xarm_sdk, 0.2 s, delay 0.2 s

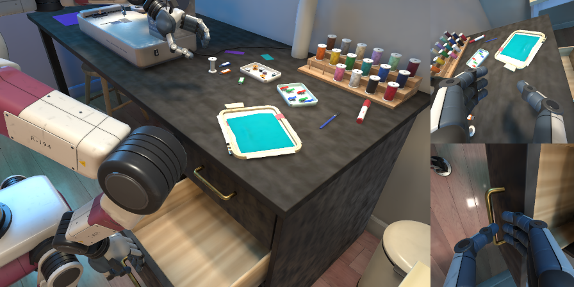R 307 -356 129, 39 -1 -92, 92 -3 39, 6, tips 0 -15 145, 23 8 145, 0 8 145, -23 8 145. L 752 -114 540, 28 -78 -56, -92 -5 -39, 52, tips 0 36 145, 23 -34 147, 0 -34 147, -23 -34 146. Camera 158 -850 889, 54 59 -61, 74 -67 0
right.set_servo_cartesian([306.8, -356.1, 129.4, 157.3, 0.0, 87.9])
right.set_gripper_position(39)
right.move_thumb(0.0, -15.4, 145.2)
right.move_index(23.0, 8.2, 145.2)
right.move_middle(0.0, 8.1, 144.9)
right.move_ring(-23.0, 7.9, 144.6)
left.set_servo_cartesian([752.4, -114.5, 540.1, -145.6, -46.9, -113.3])
left.set_gripper_position(352)
left.move_thumb(0.0, 36.0, 144.9)
left.move_index(23.0, -34.0, 146.6)
left.move_middle(0.0, -34.0, 146.6)
left.move_ring(-23.0, -34.0, 146.4)

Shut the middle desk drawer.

right.set_servo_cartesian([405.4, -358.7, 126.3, 150.8, -0.1, 88.1])
right.set_gripper_position(109)
right.move_thumb(0.0, -15.5, 145.2)
right.move_index(23.0, 18.9, 148.3)
right.move_middle(0.0, 19.2, 148.0)
right.move_ring(-23.0, 19.6, 148.3)
left.set_servo_cartesian([753.8, -114.6, 537.2, -145.9, -46.9, -113.1])
left.set_gripper_position(357)
left.move_thumb(0.0, 36.4, 145.2)
left.move_index(23.0, -34.3, 146.7)
left.move_middle(0.0, -34.3, 146.7)
left.move_ring(-23.0, -34.5, 147.2)
